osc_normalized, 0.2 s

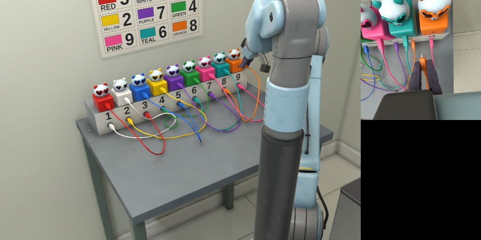R 620 -286 149, 50 5 -87, 10 -99 0, 11. Base. Camera -337 468 666, 76 -39 -52, -48 -88 -5

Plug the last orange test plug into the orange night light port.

[0.101, -0.130, -0.010, -0.001, -0.009, -0.122, 1.00, 0.000, 0.000, 0.000]
